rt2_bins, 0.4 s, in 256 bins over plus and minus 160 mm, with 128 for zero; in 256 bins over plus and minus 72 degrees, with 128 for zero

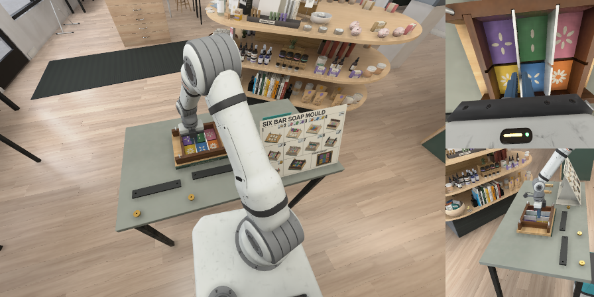R 560 183 893, 0 0 -100, 9 -100 1, 8. Base. Camera -4 137 1563, 59 -11 -80, -18 -98 0

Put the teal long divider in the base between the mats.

0 135 101 145 128 128 117 217 128 128 128
